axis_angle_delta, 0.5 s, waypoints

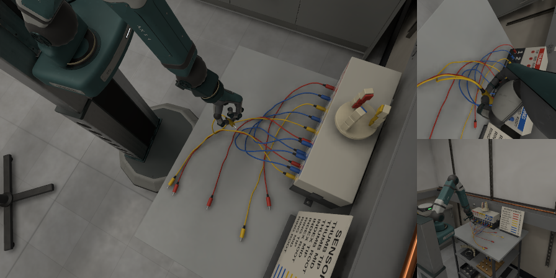R 504 -35 156, 20 -57 -80, 56 73 -38, 0, tips 18 36 105, 18 58 107, 7 45 62. Base. Camera 642 -305 945, -22 25 -94, 94 33 -13

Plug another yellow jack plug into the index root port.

position: 7.8 4.8 0.1; rotation: -0.30 0.36 0.88 20.7; gripper: 0.0; thumb: 0.2 1.4 -0.8; index: 0.3 -1.4 -1.0; middle: 0.0 0.0 0.0
base: 0.0 0.0 0.0
